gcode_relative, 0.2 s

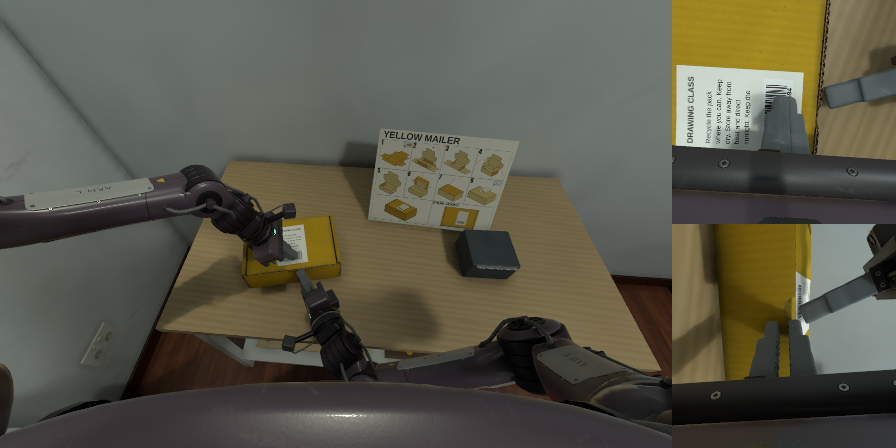R 416 84 72, 87 45 -21, 18 10 98, 8. L 464 110 92, 6 -42 -90, -99 -14 -1, 0. Base. Head 0 54. Camera 127 1 699, 58 0 -81, 0 -100 0

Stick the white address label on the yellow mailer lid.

T1 G91 G1 X-13.9 Y-18.8 Z10.5 A-0.1 B0.1 C0.0 S48.2
T2 G91 G1 X-2.0 Y17.4 Z23.8 A-0.1 B0.1 C0.1 S40.0
